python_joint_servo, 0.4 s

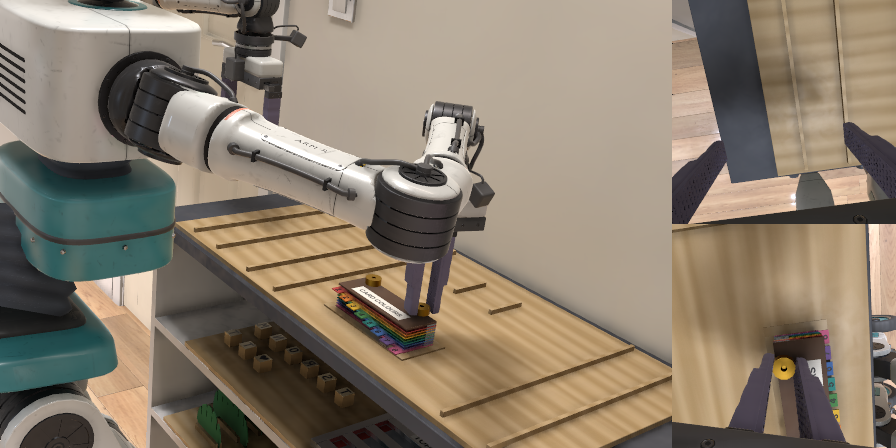R joints 73 68 -72 114 85 -94 -30, 408 -327 868, 0 0 -100, -96 27 0, 23. L joints 101 45 -90 113 -80 94 -112, 410 179 952, 0 0 -100, 0 -100 0, 128. Torso joints 315. Base. Camera -401 -1131 1399, 58 73 -35, 80 -58 11
right.servo_j([1.268, 1.189, -1.253, 1.983, 1.482, -1.645, -0.520])
right.gripper.move(0.023)
left.servo_j([1.768, 0.793, -1.570, 1.964, -1.390, 1.647, -1.961])
left.gripper.move(0.128)
torso.move(0.315)
base.move(0.000, 0.000, 0.000)

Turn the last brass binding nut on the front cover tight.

right.servo_j([1.232, 1.183, -1.210, 1.985, 1.470, -1.661, 0.391])
right.gripper.move(0.019)
